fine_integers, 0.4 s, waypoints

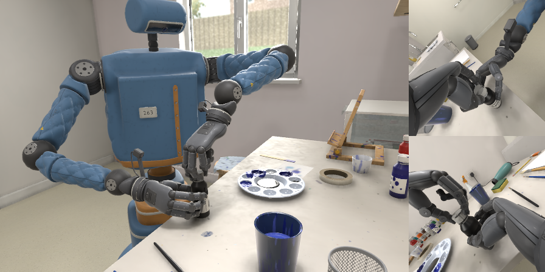R 570 8 63, 1 97 -22, 100 -1 0, 35, tips 16 17 124, 25 69 125, 6 69 124, -15 69 121. L 569 15 121, 0 -1 -100, -51 86 -1, 16, tips 17 -28 123, 25 -65 125, 6 -55 123, -14 -43 56. Camera 1199 -170 404, -92 30 -27, 32 95 -4
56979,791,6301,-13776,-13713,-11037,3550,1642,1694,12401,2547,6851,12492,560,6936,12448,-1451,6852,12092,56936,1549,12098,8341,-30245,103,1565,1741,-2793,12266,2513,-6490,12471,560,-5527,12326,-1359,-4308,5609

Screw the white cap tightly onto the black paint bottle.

56966,842,6172,-13738,-13749,-10916,2059,1903,4803,11571,2456,5154,12020,560,6085,12202,-1459,6742,12076,56831,1473,12171,8161,-30299,61,115,1776,-6115,10849,2311,-4057,11465,560,-4478,11776,-1348,-4312,5601
